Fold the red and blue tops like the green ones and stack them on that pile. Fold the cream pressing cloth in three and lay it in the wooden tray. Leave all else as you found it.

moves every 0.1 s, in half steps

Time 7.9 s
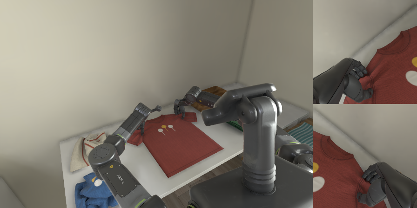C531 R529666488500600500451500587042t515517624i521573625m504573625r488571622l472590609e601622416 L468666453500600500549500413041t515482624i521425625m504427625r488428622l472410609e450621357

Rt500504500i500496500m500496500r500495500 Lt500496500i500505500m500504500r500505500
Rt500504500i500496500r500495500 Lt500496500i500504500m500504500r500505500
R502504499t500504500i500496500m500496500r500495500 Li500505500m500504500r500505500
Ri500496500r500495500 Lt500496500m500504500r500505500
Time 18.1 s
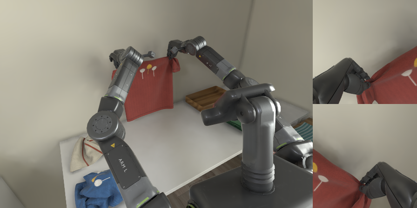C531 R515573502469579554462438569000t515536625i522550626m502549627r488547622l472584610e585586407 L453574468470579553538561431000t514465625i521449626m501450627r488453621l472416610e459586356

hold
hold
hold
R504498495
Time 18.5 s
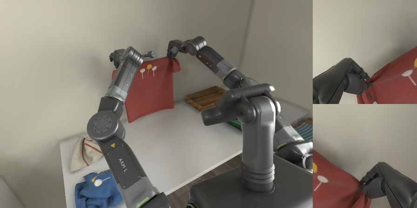C531 R515573502469579554462438569000t515536625i522550626m502549627r488547622l472584610e585586407 L453574468470579554538561431000t514465625i521449626m501450627r488453621l472416610e459586356

hold
R504500495
hold
hold
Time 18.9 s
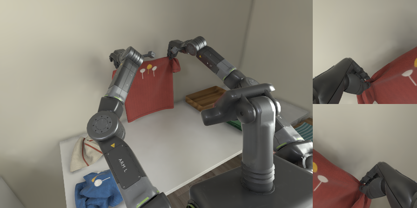C531 R515573502469579554462438569000t515536625i522550626m502549627r488547622l472584610e586586407 L453574468470579554538561431000t514465625i521449626m501450627r488453621l472416610e459586356

hold
hold
hold
hold
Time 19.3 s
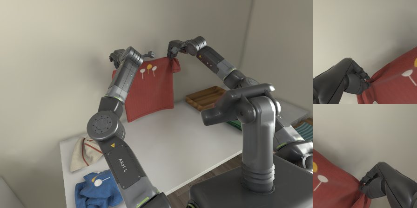C531 R515573502469579554462438569000t515536625i522550626m502549627r488547622l472584610e586586407 L453574468470579553538561431000t514465625i521449626m501450627r488453621l472416610e459586356

hold
R503500494 L501500497
R503512494499500498500 L502512495499500498500
R505528493496500497500 L502526492496500497500
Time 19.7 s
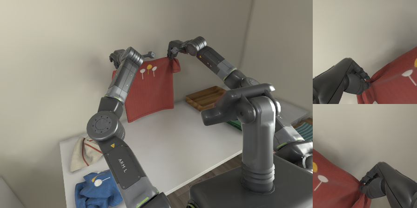C531 R515574502470579553461439569000t515536625i522550626m502549627r488547622l472584610e587586407 L453575468470579553539561431000t514465625i521449626m501450627r488453621l472416610e458587356

R505538493495500496500 L504534491494500497500
R506540490494500497500 L504536491494500497500e488512495
R508538489494500497500 L507538487494500497500
R508536486494500497500 L506538485494500497500
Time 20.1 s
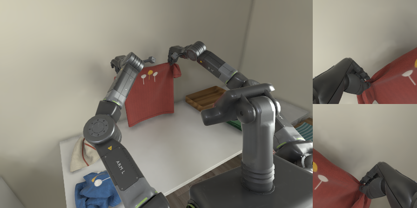C531 R516582501472582550460442571000t515536625i522550626m502549627r488547622l472584610e592590410 L453582466472582550540558429000t514465625i521449626m501450627r488453621l472416610e455589355

R508540485494500497500 L507538483494500497500
R509542484494500497500 L508538482494500497500
R511540483493500495500 L510538481493500495500
R514538479493500495500 L511538478493500495500
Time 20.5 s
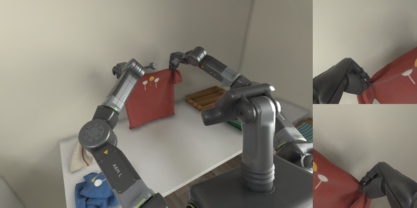C531 R517589499473584547459446573000t515536625i522550626m502549627r488547622l472584610e598594412 L455589464474584547541554427000t514465625i521449626m501450627r488453621l472416610e451593353

R515538474491500496500 L514538472493500495500
R519540467491500496500 L516540466491500496500
R523540463490500494500e534526509 L521540463490500494500
R525540457490500494500e538524507 L523540458490500494500e481510485
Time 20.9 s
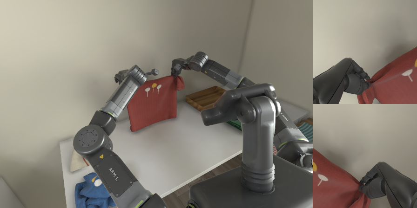C531 R521599493477588542457452577000t515536625i522550626m502549627r488547622l472584610e605597414 L458598458477588542543548423000t514465625i521449626m501450627r488453621l472416610e447596351

R526540452490500494500 L527542453490500494500e480510484
R529542448490500494500 L527542449488500495500e479512482
R529544448487500493500 L530544447487500493500e484512488
R529546448487500493500 L530546450487500493500
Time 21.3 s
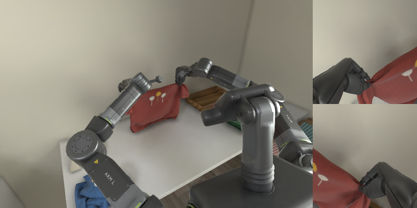C531 R526608483480591536456459580000t515536625i522550626m502549627r488547622l472584610e614601414 L463607448480591536545541420000t514465625i521449626m501450627r488453621l472416610e443598347

R527548449487500493500 L530548450487500493500
R529554448487500493500 L527552449487500493500
R528552451487500493500 L527552449487500493500
R528550451486500492500 L528552451486500492500
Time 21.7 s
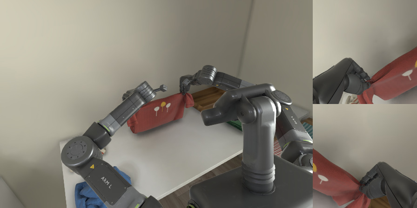C531 R531617475484594529455466582000t515536625i522550626m502549627r488547622l472584610e622605414 L468616440484594529546533418000t514465625i521449626m501450627r488453621l472416610e440602344

R527552449486498492500 L530552450486500492500
R527552449486498492500 L527552449487500493500
R528552451487500493500 L527552449487500493500e490514490
R528552451487500493500 L526552452487500493500
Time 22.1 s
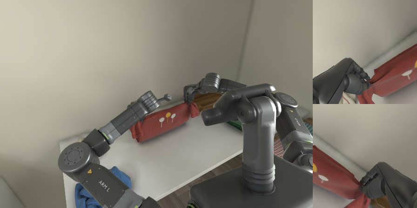C531 R537629464489597520452477585000t515536625i522550626m502549627r488547622l472584610e628608413 L475629428489597520548523415000t514465625i521449626m502450627r488453621l472416610e437606342

R528552451487500493500 L526550452487500493500
R526550452487500493500 L526550452487500493500
R524548453487500493500 L525548454487500493500
R524548455490500494500 L524548455490500494500
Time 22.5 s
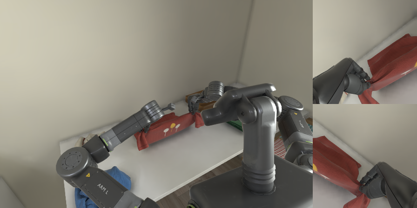C531 R543639454493599512452486587000t515536625i522550626m502548627r488547622l472584610e634611411 L480639419494599512549514414000t514465625i521449626m502451627r488453621l472416610e436609341

R523546458493500495500 L525548457491500496500
R524546460493500495500 L523546458491500496500
R522544461491500496500 L522544461491500496500e495514496
R520542462491500496500 L520540462493500495500
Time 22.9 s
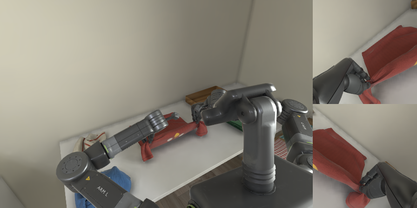C531 R547648446496600507452492587000t515536625i522550626m502548627r488547622l472584610e639615409 L484648411497600506549507413000t514465625i521449626m502451627r488453621l472416610e435613340

R518538463493500495500 L521538463493500495500
R519534464494500497500 L519536464494500497500
R519530464494500497500 L518530465494502497500
R519526467494500497500 L518526465494500497500
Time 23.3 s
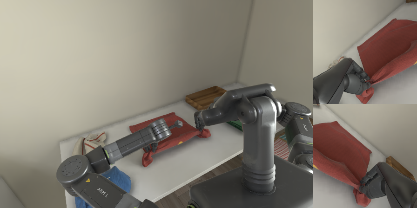C531 R551656439498600502452497588000t515536625i522550626m502548627r488547622l472584610e642617408 L488656404499600502549502413000t514465625i521449626m502451627r488453621l472416610e434616339

R518524465 L518524465
R518522465 L519522467497500499500
R519518467 L519518467
R517516468 L519516467
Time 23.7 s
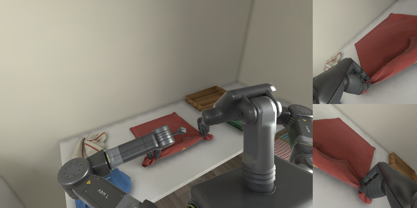C531 R554660433500600501452499588000t515536625i522550626m502548627r488547622l472584610e646619406 L492660398500600500549500413000t514465625i521449626m502451627r488453621l472416610e434619339

R517514468 L519514467
R517514468 L517514468e501504502
R511506478 L509508479
R506502490499500498500 L503502489
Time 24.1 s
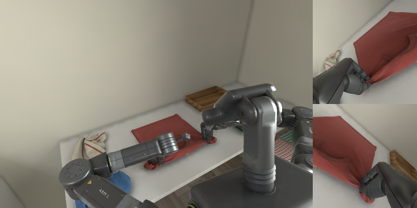C531 R557663428500600501452499587000t515536625i522550626m502548627r488547622l472584610e649621404 L495663393500600500549500413000t514465625i521449626m502451627r488453621l472416610e434620339

hold
hold
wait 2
R499498498
R498498501
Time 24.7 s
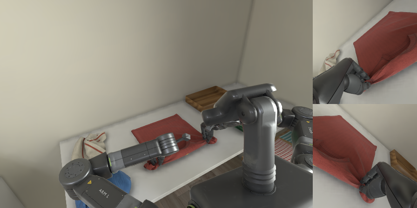C531 R557663428500600500452500588000t515536625i522550626m502548627r488547622l472584610e649620404 L495663393500600500549500413000t514465625i521449626m502451627r488453621l472416610e434620339

R498498501
hold
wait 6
Rt504536482i497481490m503491494r499502500l500499500 Lt505463482i498520491m503510494r499498501l500501500
Rt502517493i499497498m502504498r499510501l500498500 Lt503482492i500504498m502497498r499492501l500502500
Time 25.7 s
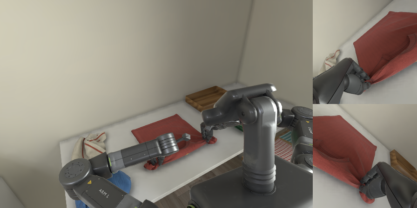C531 R557663428500600500452500588000t515536625i522551626m502549626r487548622l472583610e649620404 L495663393500600500549500413000t514465625i521450626m502451626r487452622l472417610e434620339

Rt500491499i499517501m500520500r498524501l500497500 Lt501507499i500485501m501481500r499480501l500503500
Rt499480500i499522500m500528501r499524500l500497500 Lt500518499i500475500m501474500r500473500l500503500
Rt499475500i499523498m502524499r499521500 Lt500522500i499475499m502478499r499481501l500501500
Rt500484501i500515499m502512499r501509499 Lt500515500i500483498r501490499l501502500
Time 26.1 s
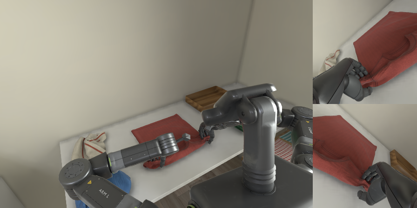C531 R557663428500600500452500588042t515518624i521574625m504576626r486575623l472580610e649620404 L495663393500600500549500413041t515482624i521426626m504425625r486427623l472419610e434620339

Rt500495500i500506500r502505499 Lt500505500i500494499m501496499r501495499
hold
Ri500499500 Lt500499500i500501500
Rt500501500
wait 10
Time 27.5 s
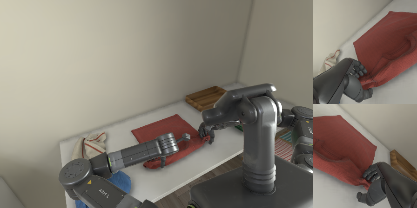C531 R557663428500600500452500588045t515517624i521577625m504577625r488577621l472580610e649620404 L495663393500600500549500413045t515483624i521423625m504423625r488423621l473421610e434620339

R499492498 L499492498
R499478498 L499480498
R502464499501498502500 L497468499
R502454499 L496456497
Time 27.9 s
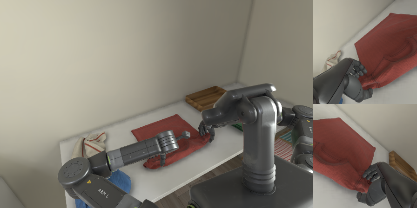C531 R557659428500600500451499587046t515517624i521577625m504577625r488577621l472580610e649619404 L494659393500600500549500413045t515483624i521423625m504423625r488423621l473421610e434619339

R504448500 L495448498
R504440503 L492442498
R505436504 L490438499e497464495
R504434507e496468502 L488436499e496448488
